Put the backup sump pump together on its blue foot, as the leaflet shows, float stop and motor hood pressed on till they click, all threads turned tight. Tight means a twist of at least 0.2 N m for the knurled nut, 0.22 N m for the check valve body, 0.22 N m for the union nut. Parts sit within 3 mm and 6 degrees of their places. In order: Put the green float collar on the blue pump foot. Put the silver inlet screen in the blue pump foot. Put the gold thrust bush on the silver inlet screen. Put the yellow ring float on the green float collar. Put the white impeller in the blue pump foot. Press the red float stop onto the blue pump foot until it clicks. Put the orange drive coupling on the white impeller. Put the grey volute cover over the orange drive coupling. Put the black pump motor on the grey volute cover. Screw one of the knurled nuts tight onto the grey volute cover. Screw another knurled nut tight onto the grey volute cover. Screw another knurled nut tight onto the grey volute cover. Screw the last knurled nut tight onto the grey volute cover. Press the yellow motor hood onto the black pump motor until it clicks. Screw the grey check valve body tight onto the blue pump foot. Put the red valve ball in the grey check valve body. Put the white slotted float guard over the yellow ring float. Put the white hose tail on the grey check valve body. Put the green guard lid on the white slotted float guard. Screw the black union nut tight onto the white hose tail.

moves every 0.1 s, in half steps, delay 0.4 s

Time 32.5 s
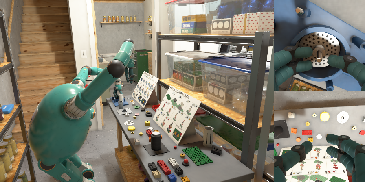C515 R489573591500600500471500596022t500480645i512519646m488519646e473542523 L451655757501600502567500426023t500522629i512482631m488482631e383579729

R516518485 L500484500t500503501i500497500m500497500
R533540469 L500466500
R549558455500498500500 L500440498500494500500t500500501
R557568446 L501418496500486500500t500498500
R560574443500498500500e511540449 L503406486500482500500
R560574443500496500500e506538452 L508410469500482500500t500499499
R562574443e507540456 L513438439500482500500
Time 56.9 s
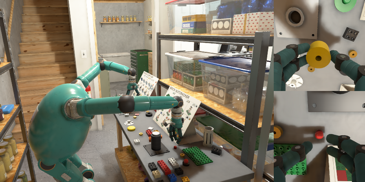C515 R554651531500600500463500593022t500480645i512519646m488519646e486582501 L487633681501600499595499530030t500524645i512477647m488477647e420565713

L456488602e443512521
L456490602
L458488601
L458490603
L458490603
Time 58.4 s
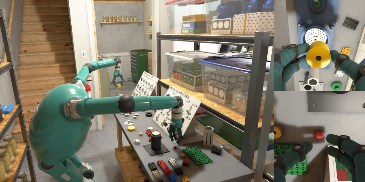C515 R554651531500600500463500593022t500480645i512519646m488519646e486582501 L451622765500600499595500530030t500524645i512477647m488477647e388573727

L498536510
L500518500
hold
L500500500
hold
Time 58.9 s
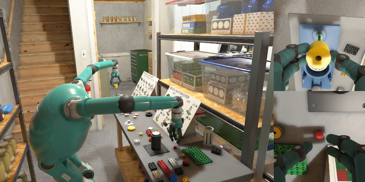C515 R554651531500600500463500593022t500480645i512519646m488519646e486582501 L444629783500600499596501530030t500524645i512477647m488477647e395577727

hold
L500504500
L500508500
L500510500
L500510498
L500510498
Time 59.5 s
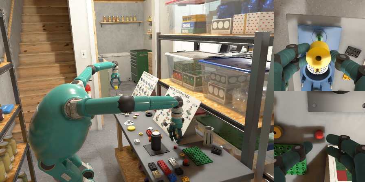C515 R554651531500600500463500593022t500480645i512519646m488519646e486582501 L444632783500600500595500530030t500524645i512477647m488477647e394577727

L500508500
L500508500
L500508500
L500506500
hold
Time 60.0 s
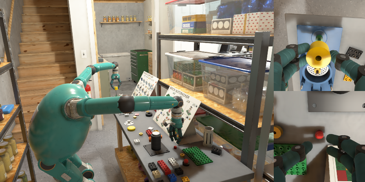C515 R554651531500600500463500593022t500480645i512519646m488519646e486582501 L444634783500600500596500530030t500524645i512477647m488477647e394578727

hold
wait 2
L500502500502500500500
L500514500
L500528500
L500542500
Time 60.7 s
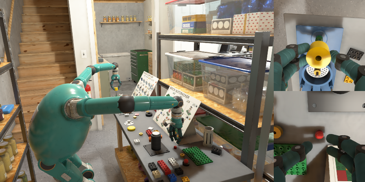C515 R554651531500600500463500593022t500480645i512519646m488519646e486582501 L444636783500600500595500530030t500524645i512477647m488477647e393578728

L500548500
L500544500
L502536500
L502524500
L500514500
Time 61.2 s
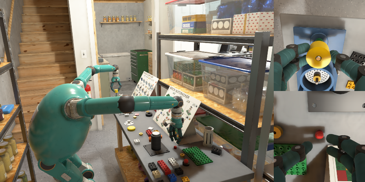C515 R554651531500600500463500593022t500480645i512519646m488519646e486582501 L444643783499600501595500530030t500524645i512477647m488477647e393580728

hold
hold
hold
Lt500495499i500505499m500505499
Lt500501500i500501500m500501500
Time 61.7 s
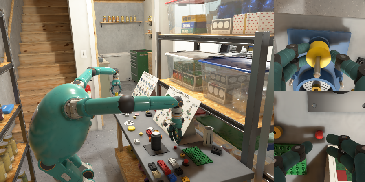C515 R554651531500600500463500593022t500480645i512519646m488519646e486582501 L444650783500600500595500530030t500524645i512477647m488477647e393582729

Lt500501500i500498500m500498500
L500502500t500502500i500497500m500497500
Lt500503500i500496500m500496500
Lt500505500i500495500m500495500
Lt500504500i500497500
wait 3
L500490500
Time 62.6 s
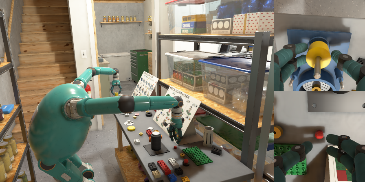C515 R554651531500600500463500593022t500480645i512519646m488519646e486582501 L444651783500600501595500530040t500529646i512472647m488472647e393582729

L500476500
L501454496
L504430491
L509422471
L516430444
L524450421e466474496
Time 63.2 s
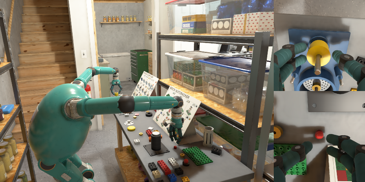C515 R554651531500600500463500593022t500480645i512519646m488519646e486582501 L444648783500600501595500530043t500531646i512471647m488471647e393582728

L528476406
L530494398498500501500
L530500398
L530500398
L530498396
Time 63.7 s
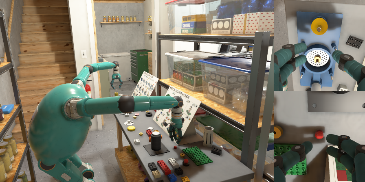C515 R554651531500600500463500593022t500480645i512519646m488519646e486582501 L447630772500600501595500530043t500531646i512471647m488471647e387575727

L530498396
L530498396
L530500396
L530500398e529484493
L530502398e533480490
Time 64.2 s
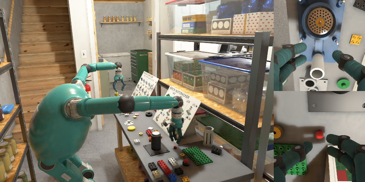C515 R554651531500600500463500593022t500480645i512519646m488519646e486582501 L455629744499600501595501530043t500531646i512471647m488471647e383574727

L528504398e538482489
L526510397498500500500e545484487
L524516399e547484485
L520520398e552486482
L520522398e555486479
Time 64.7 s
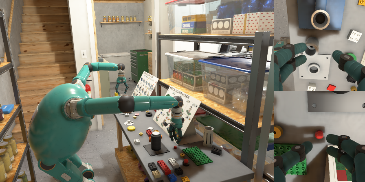C515 R554651531500600500463500593022t500480645i512519646m488519646e486582501 L464629716499600501595501530043t500531646i512471647m488471647e390571726

L520524398e561484472
L520524398
L518524397
L518526397499502498500
L517526399
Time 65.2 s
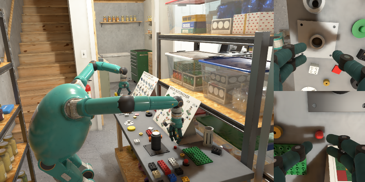C515 R554651531500600500463500593022t500480645i512519646m488519646e486582501 L470634688499600500595501530043t500531646i512471647m488471647e404567721

L517524399e570490443
L520524398
L520524398
L518524405
L514520419
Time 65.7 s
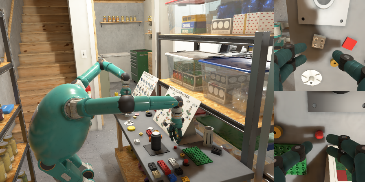C515 R554651531500600500463500593022t500480645i512519646m488519646e486582501 L475641659500600500596500529043t500531646i512471647m488471647e424564710

L510514436
L507510454
L504506474
L502502490
hold
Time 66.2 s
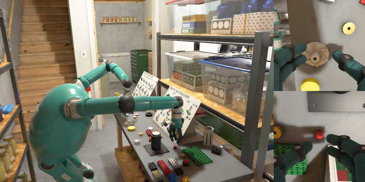C515 R554651531500600500463500593022t500480645i512519646m488519646e486582501 L480647633499600500596501529043t500531646i512471647m488471647e442564693

hold
L500510500t500495500i500505500m500505500e501498496
L499520498t500494500i500506500m500506500
L497526497t500494500m500506500
L497530497i500502500m500502500
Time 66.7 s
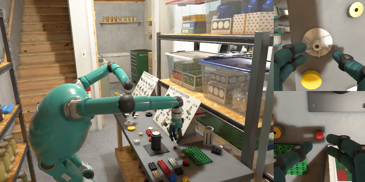C515 R554651531500600500463500593022t500480645i512519646m488519646e486582501 L482649626500600500596500529043t500531646i512471647m488471647e446565688

L498532500t500495499i500504499m500504499
L500528500t500497500i500503500m500503500
L500518500t500496499i500504499m500504499
L500512500t500499500i500501500m500501500
hold
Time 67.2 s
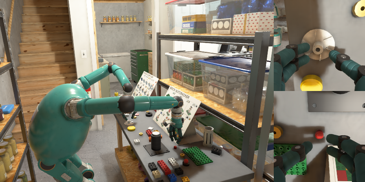C515 R554651531500600500463500593022t500480645i512519646m488519646e486582501 L481654626500600500596500529031t500524646i512476647m488476647e447567687

L500502500t500501500
hold
hold
Lt500496500i500505500m500505500
hold
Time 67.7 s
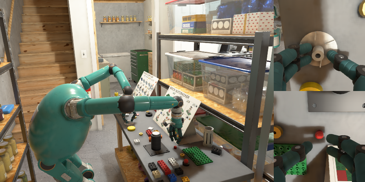C515 R554651531500600500463500593022t500480645i512519646m488519646e486582501 L481659626500600500596500529024t500521645i512480646m488479646e448570686

Lt500496500m500505500
Lt500496500i500505500m500505500
Lt500496500i500505500m500505500
Lt500496500m500505500
Lt500499500i500501500m500501500
Lt500496498i500503498m500503498
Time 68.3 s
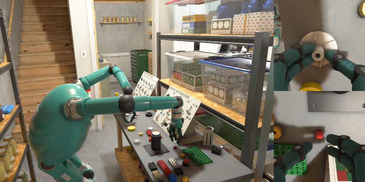C515 R554651531500600500463500593022t500480645i512519646m488519646e486582501 L481659626500600500596500529017t500517645i512484646m488484647e448570686

Lt500492496i500506497m500506497
Lt500489496i500508497m500508497
L500492502t500490496
L499476506m500508497
L496462524
L489454553
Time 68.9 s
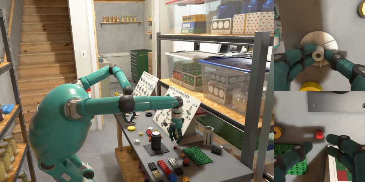C515 R554651531500600500463500593022t500480645i512519646m488519646e486582501 L481659626500600500596500529011t500515645i512487646m488487646e448569686

L482454578
L480460594e435482570
L479464600e427484568
L476464603
L476466601
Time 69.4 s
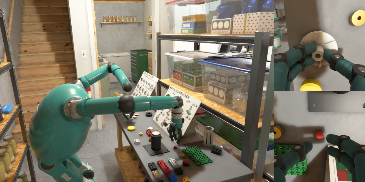C515 R554651531500600500463500593022t500480645i512519646m488519646e486582501 L480651632500600500596500529010t500514645i512488646m488487646e443566692

L478466602
L478466604
L478466602e424506541
L478466602502498500500e426504533
L478468604
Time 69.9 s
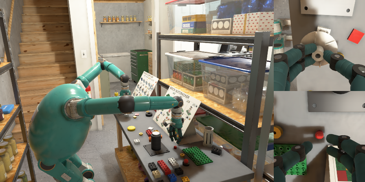C515 R554651531500600500463500593022t500480645i512519646m488519646e486582501 L474641659500600499596500529010t500514645i512488646m488487646e423563711

L477472606
L479478608
L479480606
L477482606
L477482608
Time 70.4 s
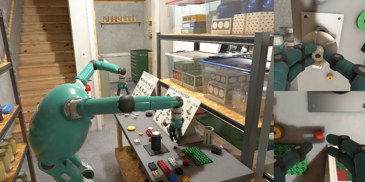C515 R554651531500600500463500593022t500480645i512519646m488519646e486582501 L467632687500600500595500530010t500514645i512488646m488487646e401566722

L477484606
L477484606
L477484608
L477488608
L479492606e498498500
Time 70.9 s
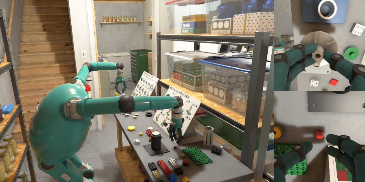C515 R554651531500600500463500593022t500480645i512519646m488519646e486582501 L461626716500600500595500530010t500514645i512488646m488487646e386572726

L480518596
L483554574
L487578550
L496580524
L501568504
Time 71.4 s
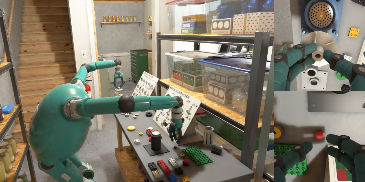C515 R554651531500600500463500593022t500480645i512519646m488519646e486582501 L454623746500600499595500530010t500514645i512488646m488487646e382574727

L500548498
L500528498
L500512500
hold
hold
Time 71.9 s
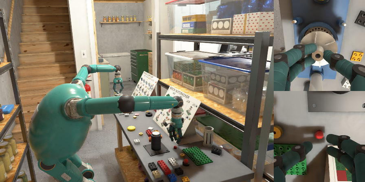C515 R554651531500600500463500593022t500480645i512519646m488519646e486582501 L452640757500600500595500530010t500514645i512488646m488487646e383577728

hold
L499500498498500500500
hold
L498504500498500501500
L500508500
L500510500
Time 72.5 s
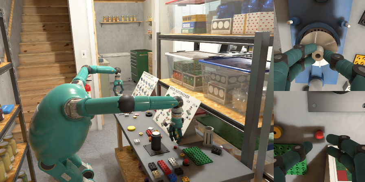C515 R554651531500600500463500593022t500480645i512519646m488519646e486582501 L452644757500600500595500530010t500514645i512488646m488487646e383577728

L500510500
L500510500
L500510500
L500510502
L500510500t500493497i500505498m500507497
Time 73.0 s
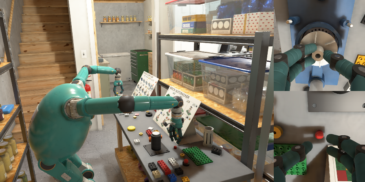C515 R554651531500600500463500593022t500480645i512519646m488519646e486582501 L452646757500600499595501530010t500514645i512488646m488487646e384577728

L500510500t500494498i500504499m500506498
L498510500
L498510500
L500510500
hold
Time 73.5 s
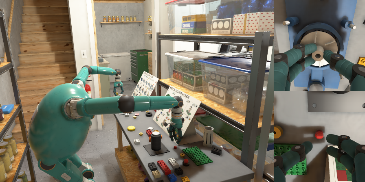C515 R554651531500600500463500593022t500480645i512519646m488519646e486582501 L452649757500600499595501530010t500514645i512488646m488487646e384578728

L500500500
Lt500493497i500505498
L500500500
hold
Lm500507497
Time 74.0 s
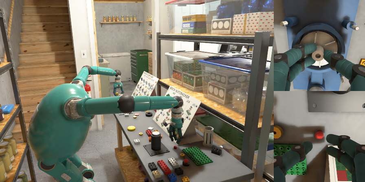C515 R554651531500600500463500593022t500480645i512519646m488519646e486582501 L452650757500600499595501530010t500514645i512487646m488487646e384578728

hold
R500502500
R499508498
R497518495
R497528495
R499532498
R500532498
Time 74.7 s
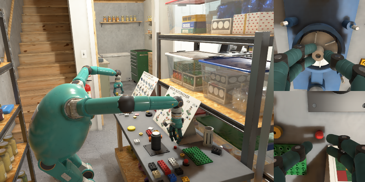C515 R554651531500600500463500593022t500480645i512519646m488519646e486582501 L452650757500600499595501530010t500515645i512488646m488487646e384578728

R500526500
R498518500
R500512500
hold
hold
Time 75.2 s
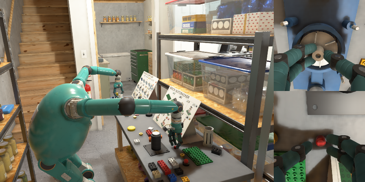C515 R553659530500600500463500593022t500480645i512519646m488519646e486585500 L452650757500600499595501530010t500515645i512488646m488487646e384578728

Ri500499500m500499500 Lm500506498
Rt500504500i500495500m500495500 Lt500497499i500502499m500503499
Lt500501500i500499500m500499500
Ri500495500m500495500 Lt500502500i500498500m500498500
Rt500504500i500495500m500495500 Lt500503500i500497500m500497500
Ri500495500m500495500 Lt500504500i500496500m500496500
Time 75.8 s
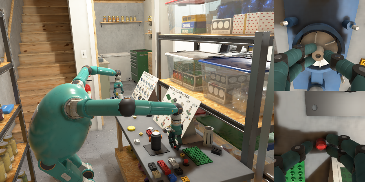C515 R553661530500600500462500593022t500480645i512519646m488519646e487586500 L452650757500600499595501530010t500515645i512488646m488487646e384578728

Rt500504500i500495500m500495500 Lt500509500i500490500m500491500
Rt500500501i500499500m500499500 Lt500516500i500483500m500484500
Rt500511495i500492496m500492496 Lt500516500i500482500m500483500
Rt500520490i500485493m500485493 Lt500512500m500487500
Rt500526485i500480490m500480490 Li500493500
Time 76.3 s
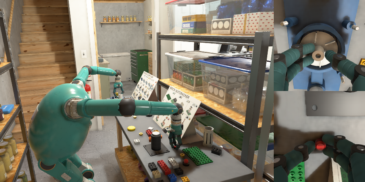C515 R553661530500600500462500593011t500485645i512513647m488512647e487586500 L452650757500600499595501530018t500519645i512484646m488483646e384578728

hold
Ri500480490m500480490 Lt500503500
R500492502t500523488 L502492500t500504501
R499476504 L502478500500504500500
R490462522500502500500 L500460492500512500500
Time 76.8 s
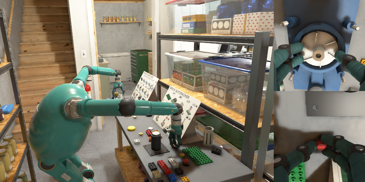C515 R553661530500600500462500593005t500488644i512511646m488511646e487586500 L451650757500600499595501530052t500534645i512465646m488465646e384578728

R479458548500506500500 L501444482500522500500t500499500
R470462571500506500500e500470515 L503438466500530500500
R464470586500508502500 L506440452500534500500
R460478593500510502500 L506444442500534500500
R460482593500508500500 L506450434500534500500
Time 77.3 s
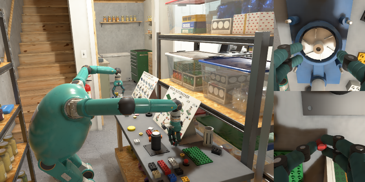C515 R552655534500600500464500593005t500488644i512511646m488511646e486584500 L452644756500600499597500524057t500538646i512465646m488465646e383578728

R460482593500508500500 L506452429500536500500
R459484595500508502500e513482545 L501454430500536502500
R459484595501510502500e512478549 L499456430498536501500
R459482595502510500500 L495458429498536500500
R460482593500508500500 L491458428498534500500
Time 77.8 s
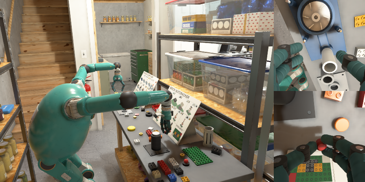C515 R541648557501600500471500596005t500488644i512511646m488511646e487579506 L453628741500600500600500492055t500537646i512465646m488465646e380575728

R460482593500508500500 L487458429500534500500
R459482595500508500500 L485458428500536500500
R459484595500508500500e508488568 L485460428498536500500
R462484594502510500500e504484573 L486464434498532501500
R462484594502510500500e500484574 L488468443500528502500
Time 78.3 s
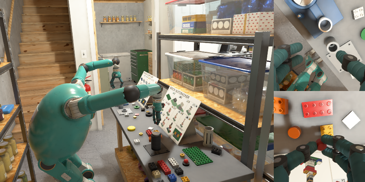C515 R530643583500600500479500598005t500488644i512511646m488511646e491574519 L452616721500600500591500459055t500537646i512465646m488465646e379573727

R462486594500508500500 L491474454500520500500
R462486594500508500500 L494482467498508500500
R460484593500508500500 L495490480
R459484595500508500500e483494584
R461486595500510500500e478494587 L500498498e499496498
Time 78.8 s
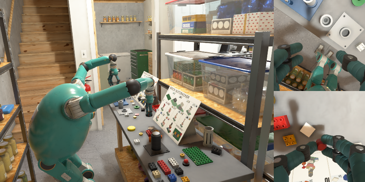C515 R519639609500600500488500599005t500488644i512511646m488511646e492571538 L448606704500600501575500434055t500537646i512465646m488465646e380571726

R461484595500510500500e473502590
R463484588502508499500e472502579
R469488575502506499500e472504571
R477490558e475506558
R484496539500502500500e479504542
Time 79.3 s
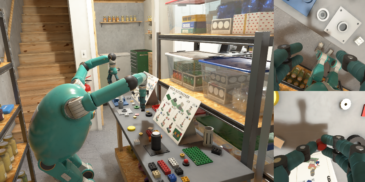C515 R508635635500600500496500600005t500488644i512511646m488511646e488570561 L447604700500600500574500433055t500537646i512465646m488465646e381570726

R490496522e488502524 L500500500
hold
Rt500522489m500479490
hold
hold
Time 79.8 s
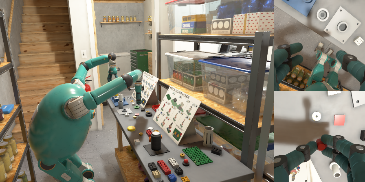C515 R501632651500600500501500600005t500488644i512511646m488511646e481571579 L447604700500600500574500433055t500537646i512465646m488465646e381569726

B500501500
B501503501
B502507502
B502510503
B503513504
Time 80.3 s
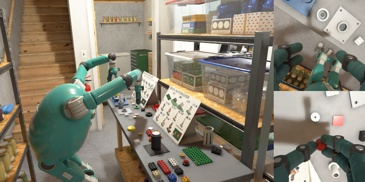C515 R501632652500600500501500600005t500488644i512510646m488510646e480572580 L447604700500600500574500433055t500537646i512465646m488465646e381569726

R500500502 B504516505
B505520506
B505523507
B505525508
B506527509
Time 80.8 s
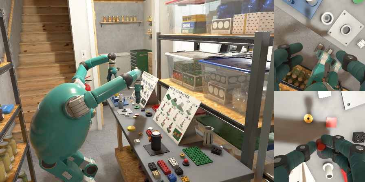C515 R500632658500600500500500600005t500488644i512510646m488510646e480572585 L446604706500600500575500434055t500537646i512465646m488465646e379569730

B507529509
B507532509
B508534510
B508535511
B508536512
